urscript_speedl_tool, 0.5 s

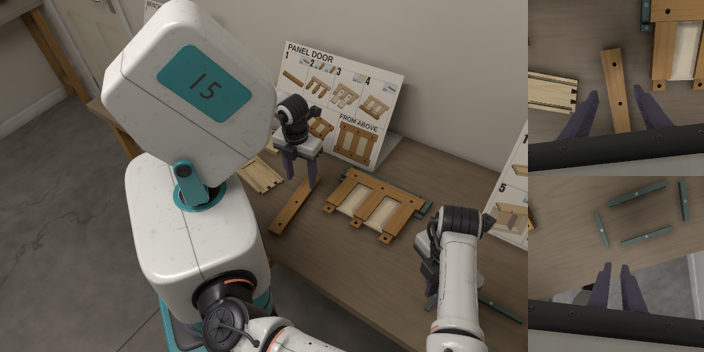R 226 857 400, 0 100 0, 39 0 -92, 18. L -32 915 815, -1 100 0, 83 1 -56, 64. Base. Camera 994, -11 73 67, 99 15 0

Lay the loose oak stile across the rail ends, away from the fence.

speedl(in_tool([0.000, 0.000, 0.000, 0.00, 0.00, 0.00]), a=5) # right
rq_move(220) # right
speedl(in_tool([0.000, -0.001, 0.027, 0.00, 0.00, 0.00]), a=5) # left
rq_move(127) # left
set_base([0.000, 0.000, 0.000])
